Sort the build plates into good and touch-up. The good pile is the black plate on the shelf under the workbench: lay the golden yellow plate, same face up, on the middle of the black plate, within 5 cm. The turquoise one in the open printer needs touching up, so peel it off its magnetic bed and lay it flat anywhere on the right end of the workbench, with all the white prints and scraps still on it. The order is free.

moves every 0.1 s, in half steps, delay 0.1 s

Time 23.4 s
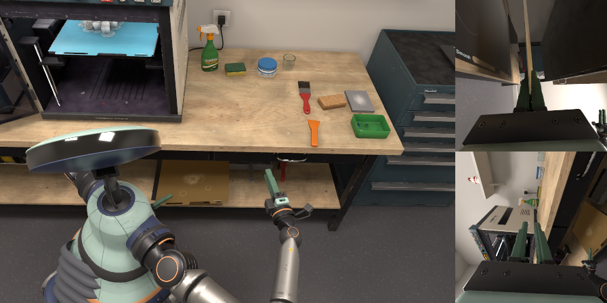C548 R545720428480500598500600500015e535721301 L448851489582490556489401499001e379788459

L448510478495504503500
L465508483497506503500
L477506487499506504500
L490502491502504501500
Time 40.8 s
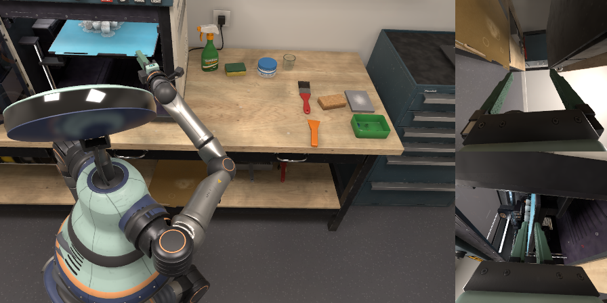C548 R431667510450500587500600500015e505701413 L424830470589505546504400502080e364757458

hold
hold
R499500504
R500500506
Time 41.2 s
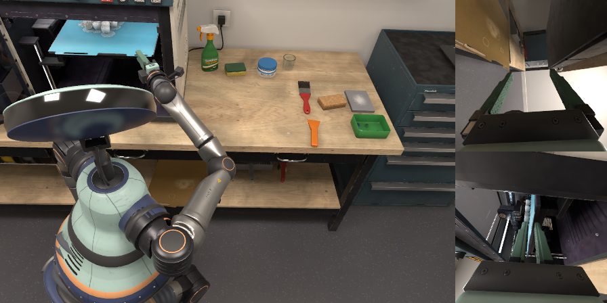C548 R431667511450500587500600500015e505701413 L424830471589505546504400502080e364757458

R500500508e500490500
R500500506e505488497
Re505492497
hold
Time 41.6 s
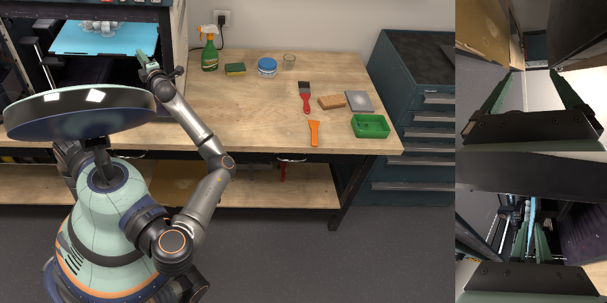C548 R431667512450500587500600500015e505699413 L424830470589505546504400502080e364757458

hold
hold
R500504500
hold
R501504498
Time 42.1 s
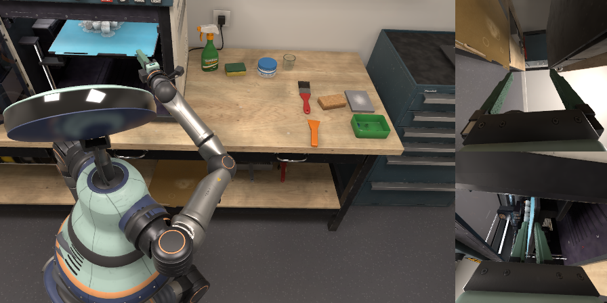C548 R431667512450500587500600500015e506699413 L424830470589505546504400502080e364757458

R501502498500500500486
hold
hold
hold
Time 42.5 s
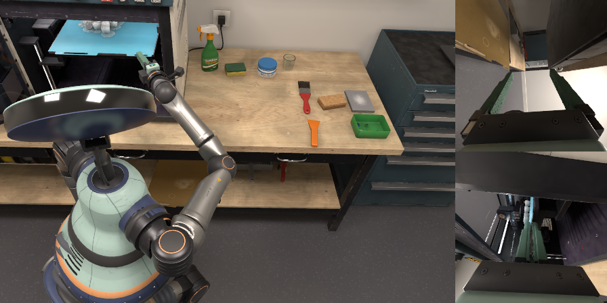C548 R431668512450500587500600500001e506699413 L424830471589505546504400502080e364757458

hold
R498496499
R498492499498500499500
R500484500496500501500
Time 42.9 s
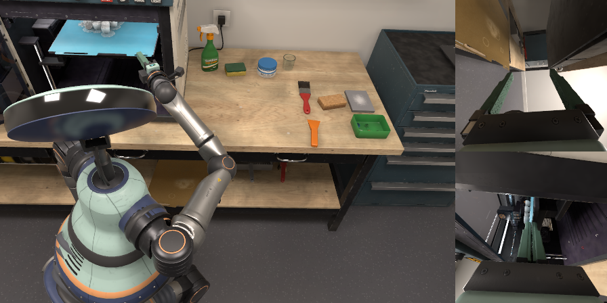C548 R431668512450501587500600499001e506699413 L424830470589505546504400502080e364757458

R500474500494500500500
R499466502494500500500e498450499
R499456502496500501500e499440498
R499448502498500501500e494440498
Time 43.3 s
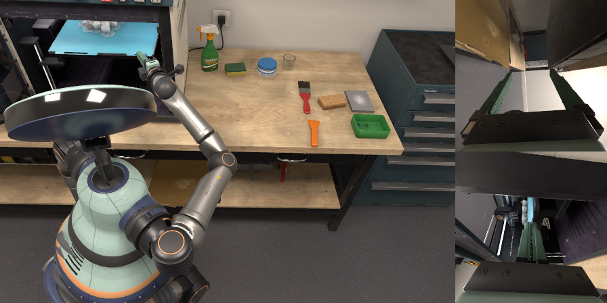C548 R432663512450505586500600494001e506691413 L424830471589505546504400502080e364757458

R497474501492500500500e495458494
R498482499e494472498
R498488499498500499500
R500492500498500499500
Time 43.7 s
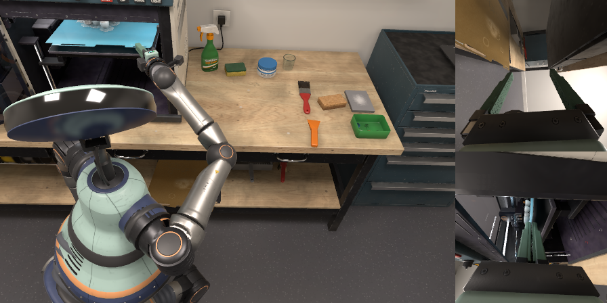C548 R431659512450509586500600490001e505685412 L424830470589505546504400503080e364757458

R500496500
hold
hold
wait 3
R500500494
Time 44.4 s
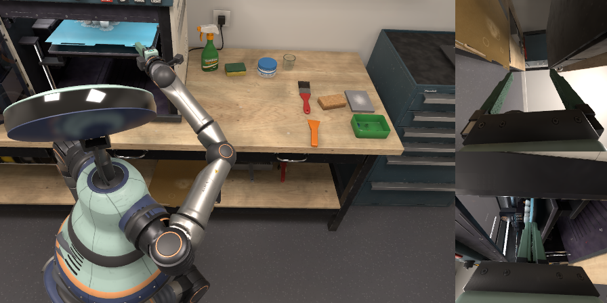C548 R431659512450509586500599490001e505685412 L424830471589505546504400502080e364757458

R498500485
R498502472500498500500
R497504461500496500500
R497506455
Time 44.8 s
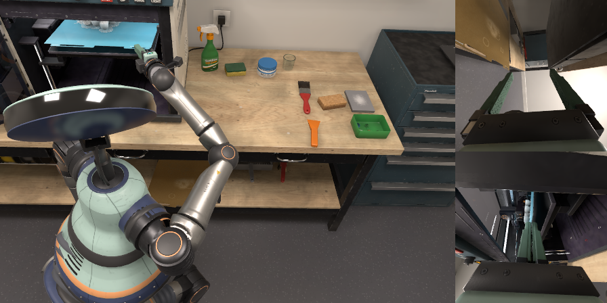C548 R431659508450508586500600490001e507685412 L424830471589505546504400503080e364757458

R496506453500494500500
R496508457
R497510461502496499500
R496516472504496499500
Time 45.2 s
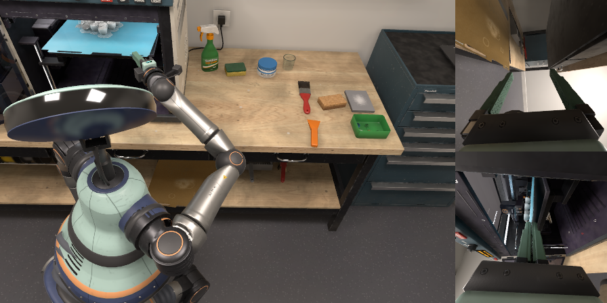C548 R430661499448506585500600492001e513690409 L424830471589505546504400502080e364757458

R498520480506496500500
R498524485506496500500
R498522485506498500500
R499518489506498500500
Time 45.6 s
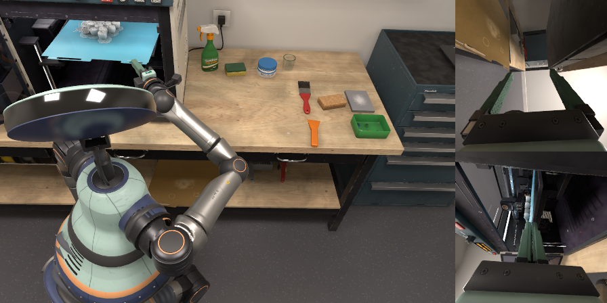C548 R430666495448501585500600498001e515698408 L424830470589505546504400503080e364757458

R498512493504498499524e507506496
Re508494494
hold
hold
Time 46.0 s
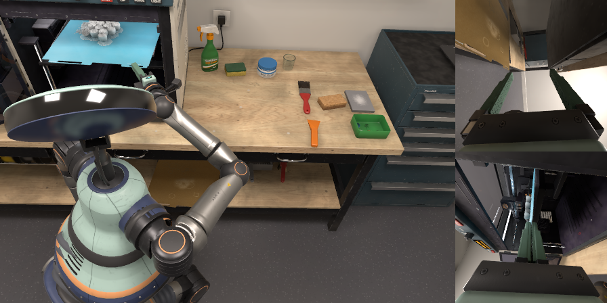C548 R430667495448499585500600500001e515699408 L424830471589505546504400502080e364757458

hold
hold
hold
hold
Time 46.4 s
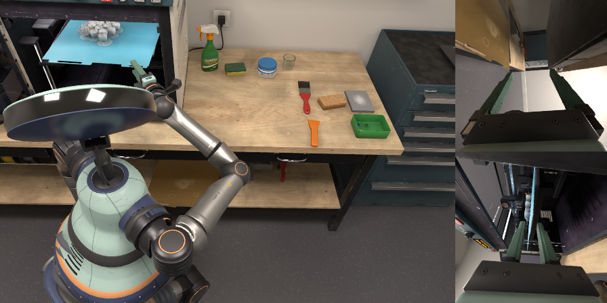C548 R430668494447500585500600500025e516699408 L424830470589505546504400502080e364757458

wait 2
R498500506
R494500513
R485500522500498500500
R480500530500496500500
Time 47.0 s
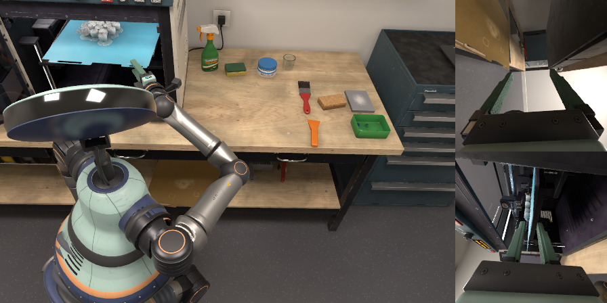C548 R429668496447500585500600500025e515699408 L424830470589505546504400502080e364757458

R479500533
R479500535500498500500
R479500535500498500500
R482500532500498500500
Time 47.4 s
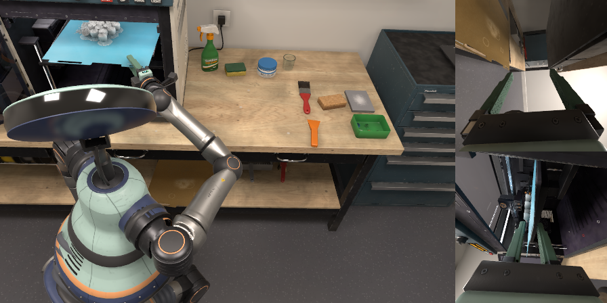C548 R424668504445500584500600500025e508696412 L424830470589505546504400502080e364757458

R485498522500498500500
R489500515e486486506
hold
R499500502
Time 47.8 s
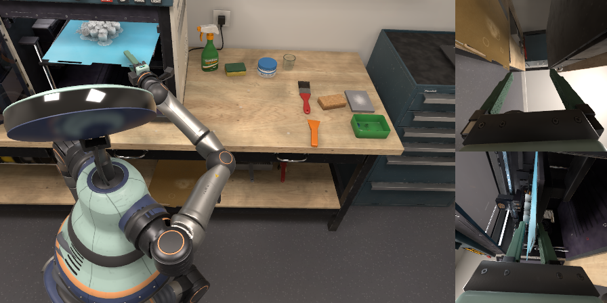C548 R421668508444500583500600500025e505694413 L424830470589505546504400503080e363757458

hold
R500500500500500500475
hold
R500500500
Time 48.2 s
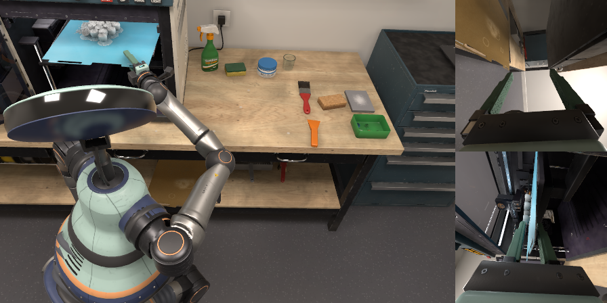C548 R421668508444500583500600500015e505694413 L424830471589505546504400502080e363757458

hold
hold
hold
R500498500
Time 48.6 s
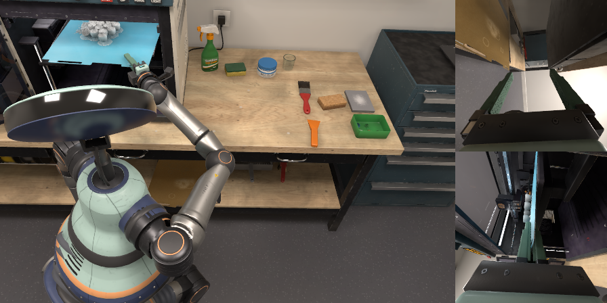C548 R421668508444499583499600500001e505694413 L424830470589505546504400503080e364757458

R500496500498500499500
R500490500496500499500
R500482500492500500500
R500474500490500499500
R502466501487500500500
R501458502484500499500
R496472499486500498500
R496482499492500500500e492472498
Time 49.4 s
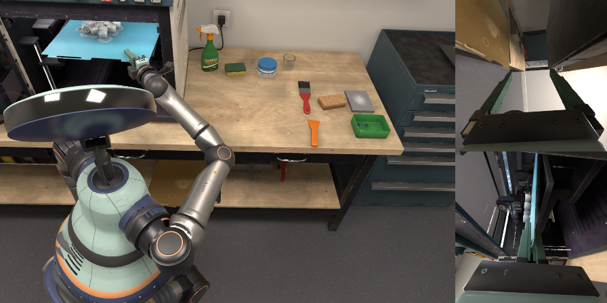C548 R422663509444505583500600494001e504687413 L424830471589505546504400502080e363757458

R498488499e497480497
R498492499e499488498
R498496499498498499500e498496499
Re501500498
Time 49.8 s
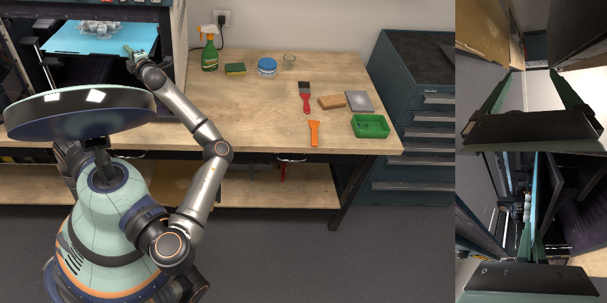C548 R422660509444508583499600490001e502683413 L424830471589505546504400502080e364757458

hold
R497500497500500500500
hold
hold
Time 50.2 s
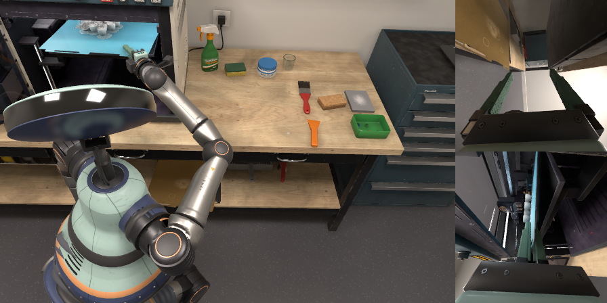C548 R421660508445508583499599490001e502683413 L424830470589505546504400502080e364757458

hold
R500500492
R500500479
R500500460502498499500
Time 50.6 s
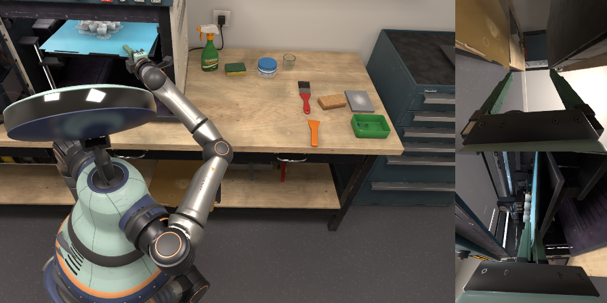C548 R421660508445508583499599490001e503683413 L424830470589505546504400503080e364757458

R498498445504496499500
R496498438504496499500
R495498436506494500500e534514485
R495498436510494501500e534520485
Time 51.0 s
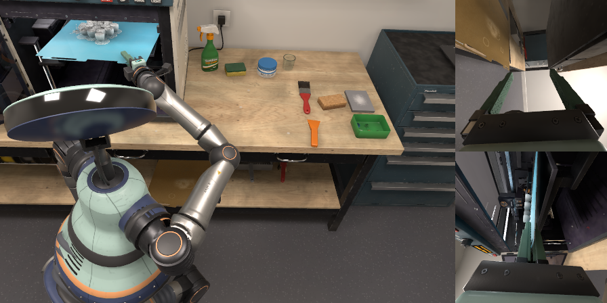C548 R421661496445507583500600492001e510686410 L424830471589505546504400503080e364757458

R497496443514494502500e529524488
R497492455514494502500e521526492
R500488473511496504500
hold
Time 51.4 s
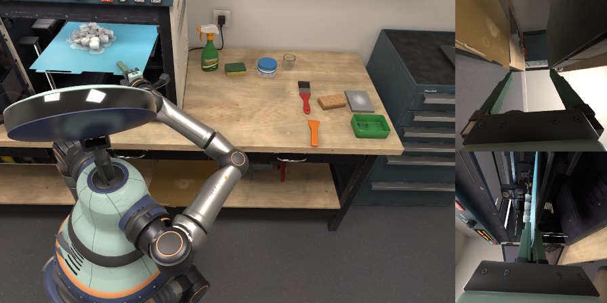C548 R421661486443505582502600496001e514688408 L424830471589505546504400502080e364757458

R501492498509498505500
R502492501512500508500
hold
R500492500512500510500
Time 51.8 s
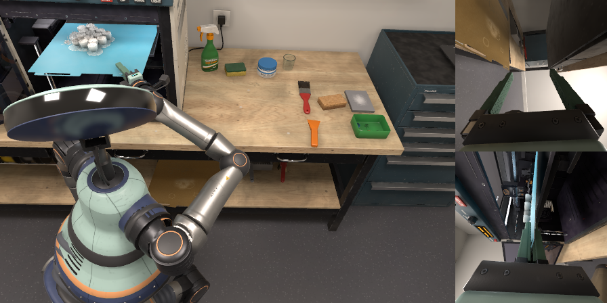C548 R421661485442504581502600497001e515689408 L424830471589505546504400502080e364757458

R498494499510498507500
R500494500510498507500
hold
R502492501
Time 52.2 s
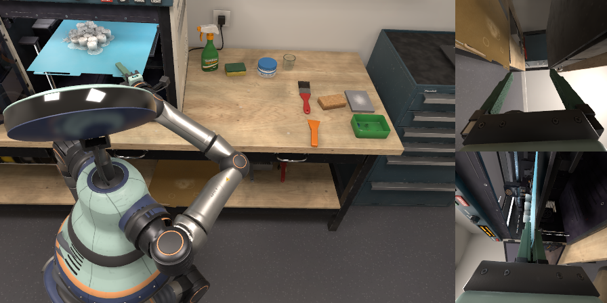C548 R421661485442500581500600499001e515691408 L424830470589505546504400503080e364757458

hold
hold
R500492500
R500488500
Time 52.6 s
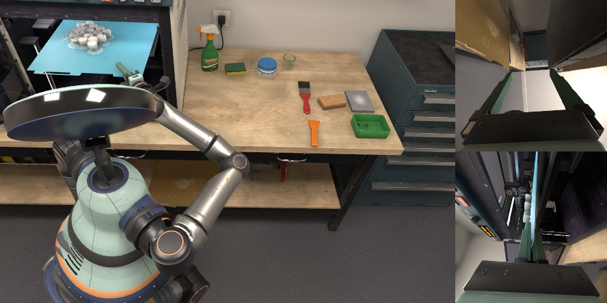C548 R421661485442501581500600499001e515691408 L424830471589505546504400503080e364757458

hold
R501490498510500507500
hold
hold
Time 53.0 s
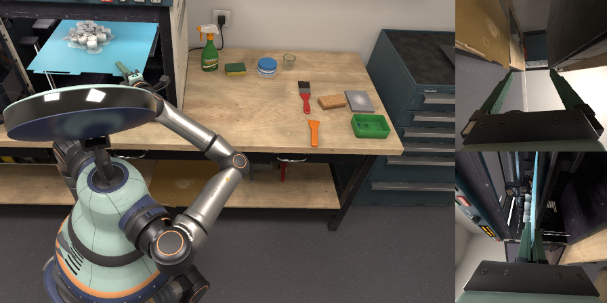C548 R421660485442500581500600500001e514691408 L424830471589505546504400503080e364757458

R502492494
R504490487
R508484473509496505500
R512480460508494507500
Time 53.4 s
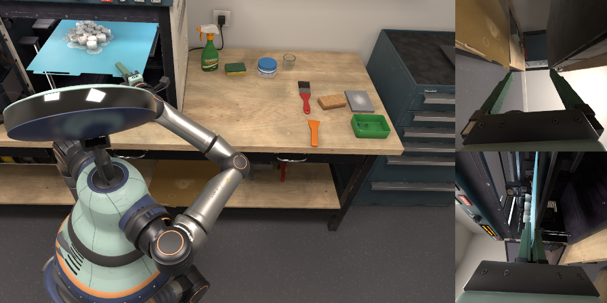C548 R421660483442500581500600500001e515691408 L424830471589505546504400503080e364757458

R513478443508494507500e533488475
R514480429508494507500e532486472
R513482412e529502475
R512486401509496505500e523518480
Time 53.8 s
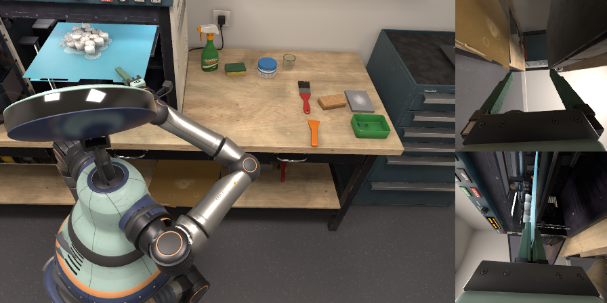C548 R424657469438500578500600500001e524686400 L424830471589505546504400502080e364757458

R515492398509494505500e526520477
R518498393510490507500e534526471 Le497500503
R525500397510482509500e545538457
R532508409508474507500e551552443 Le494500506
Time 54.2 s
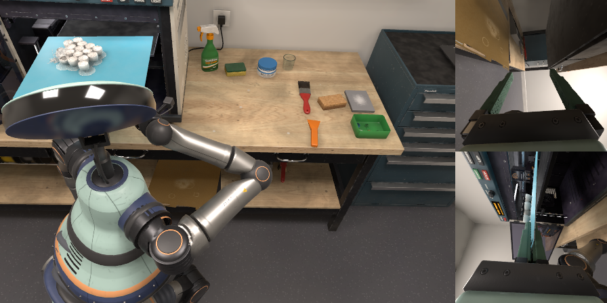C548 R427657446433500575501600501001e533687391 L424830470589505546504400502080e365757457

R541500429510472507500e551556436
R544504453508476507500e540556437 Le493502508
R552494466508482509500e532548443
R560498468506488508500e524558449 Le490504512
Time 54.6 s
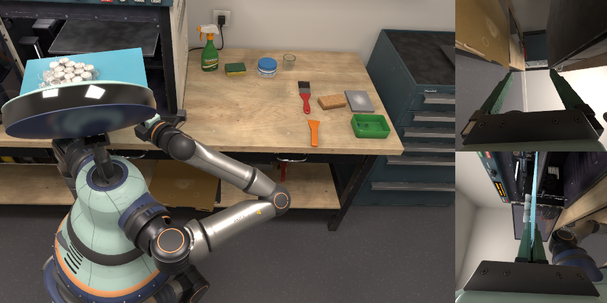C548 R435659431419501559502600501001e544695375 L424830470589505546504400502080e363757458

R577484467e522556442 Le498498499
R594486466505506510500e520556427 Le502500494
R606498480505516512500e517558417
R609512498507520512500e510562413 Le504500501
